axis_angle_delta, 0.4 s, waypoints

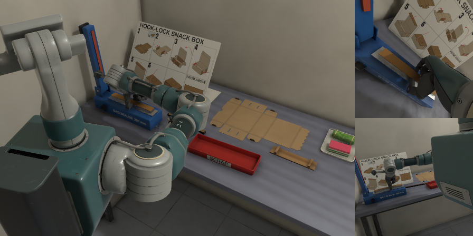R 617 96 61, 0 0 -100, 97 -23 0, 11, tips 19 29 106, 17 65 107, 6 43 66, -9 40 59, -19 35 60. Camera -384 -351 860, 75 20 -63, 25 -97 -1

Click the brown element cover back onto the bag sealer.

position: 0.1 0.0 0.4; rotation: -0.16 0.99 0.02 0.8; gripper: 0.0; thumb: 0.1 2.5 -1.4; index: 0.5 -2.6 -1.5; middle: 0.0 0.0 0.0; ring: 0.0 0.0 -0.1; little: 0.1 0.0 0.0
